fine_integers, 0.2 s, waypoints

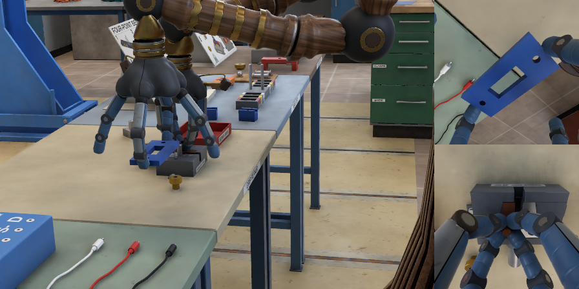R 567 0 859, 0 0 -100, 72 69 0, 6, tips 0 -12 178, 12 0 179, 0 13 179, -13 0 179. L 527 337 948, 0 0 -100, -2 -100 0, 121, tips 0 72 179, 116 0 177, 0 -70 178, -115 0 177. Base. Camera 107 1605 1352, 22 -93 -29, -98 -22 -4
56687,-8,85919,-12271,-28902,-45,569,0,-1217,17806,1249,-23,17898,-26,1312,17864,-1268,-19,17880,52653,33656,94785,31403,-287,-13,12146,0,7155,17871,11594,0,17718,-1,-6951,17850,-11512,2,17709,0,0,0

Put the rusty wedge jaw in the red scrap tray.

56699,-1,87117,-12275,-28904,-62,0,0,1039,16195,-2264,-24,15169,-25,-2105,15236,2264,-18,15219,52630,33658,94855,31399,-287,-8,10689,0,4794,17464,11583,1,17727,-1,-3555,17149,-11549,2,17747,4,0,0
